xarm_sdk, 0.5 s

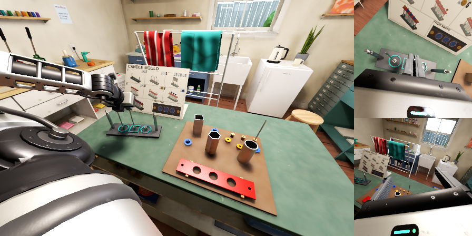R 394 -161 457, 74 66 -7, 63 -66 40, 110. L 317 545 154, 49 42 -76, 65 -76 0, 4. Base. Head 41 38. Camera 105 57 460, 60 52 -61, 66 -75 0
right.set_servo_cartesian([393.8, -161.2, 457.5, 99.8, -65.8, 122.8])
right.set_gripper_position(850)
left.set_servo_cartesian([317.3, 545.1, 153.6, 179.9, -40.1, 40.6])
left.set_gripper_position(28)
base.move(0.0, 0.0, 0.0)
head.move(41.2, 37.6)

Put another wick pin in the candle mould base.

left.set_servo_cartesian([316.6, 546.0, 139.7, 179.9, -40.1, 40.6])
left.set_gripper_position(0)
head.move(41.1, 37.6)
